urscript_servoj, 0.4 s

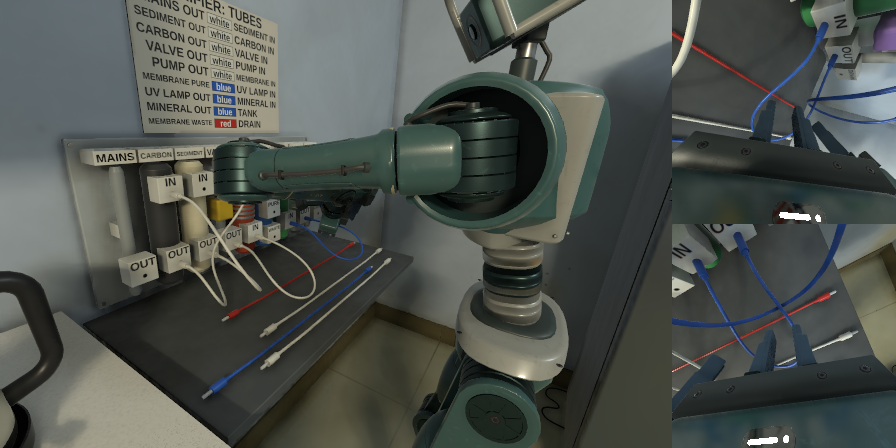R joints 101 52 -117 124 -121 71 -86, 451 -218 146, 42 -9 -90, -24 -97 -1, 24. L joints 82 17 -103 107 -144 49 -44, 455 -101 135, 48 -53 -70, 21 -70 68, 24. Torso joints 483. Base. Camera -9 631 427, 49 -82 -30, -85 -52 4
servoj([1.7714, 0.9005, -2.0349, 2.1634, -2.1088, 1.2360, -1.4995]) # right
rq_move(199) # right
servoj([1.4276, 0.3002, -1.8062, 1.8732, -2.5138, 0.8626, -0.7687]) # left
rq_move(198) # left
set_torso([0.483])
set_base([0.000, 0.000, 0.0000])

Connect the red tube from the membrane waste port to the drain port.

servoj([1.7244, 0.9336, -2.0507, 2.2630, -2.1675, 1.3725, -1.1984]) # right
servoj([1.4592, 0.3431, -1.8408, 2.0524, -2.4583, 1.1510, -0.5413]) # left
set_torso([0.484])
set_base([0.000, 0.000, 0.0001])
